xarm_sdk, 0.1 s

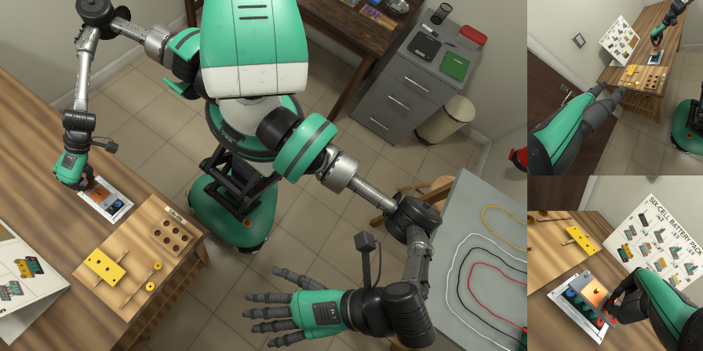R 474 -254 953, 5 1 -100, 96 26 5, 0, tips 16 36 124, 16 56 125, 6 44 67, -10 42 59, -21 41 53. L 342 387 1223, -17 -9 -98, -79 61 8, 49, tips 69 -87 87, 34 -146 93, 6 -157 98, -23 -147 95, -49 -123 82. Base. Camera 439 268 1798, -39 -15 -91, -62 77 14
right.set_servo_cartesian([474.3, -254.2, 953.0, 177.2, 0.4, 105.1])
right.set_gripper_position(0)
right.move_thumb(15.5, 36.0, 124.1)
right.move_index(16.0, 56.0, 125.4)
right.move_middle(6.4, 44.2, 66.6)
right.move_ring(-9.7, 41.5, 58.6)
right.move_little(-21.2, 40.8, 53.1)
left.set_servo_cartesian([342.1, 387.4, 1222.5, 175.2, -10.0, -126.8])
left.set_gripper_position(433)
left.move_thumb(69.0, -87.5, 86.7)
left.move_index(33.9, -145.9, 93.4)
left.move_middle(5.7, -156.8, 97.7)
left.move_ring(-23.0, -146.8, 95.1)
left.move_little(-49.0, -123.5, 81.9)
base.move(0.0, 0.0, 0.0)

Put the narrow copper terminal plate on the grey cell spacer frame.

right.set_servo_cartesian([473.7, -254.7, 948.0, 177.3, 0.3, 104.9])
right.move_thumb(15.5, 40.5, 122.7)
right.move_index(16.7, 51.6, 124.0)
right.move_middle(6.3, 44.1, 66.0)
right.move_ring(-9.8, 41.5, 58.5)
right.move_little(-20.8, 40.8, 53.2)
left.set_servo_cartesian([342.2, 387.5, 1222.5, 175.2, -10.0, -126.8])
left.set_gripper_position(437)
left.move_thumb(68.8, -88.2, 86.8)
left.move_middle(5.1, -156.9, 97.6)
left.move_ring(-22.7, -147.9, 93.1)
left.move_little(-48.2, -124.0, 82.7)
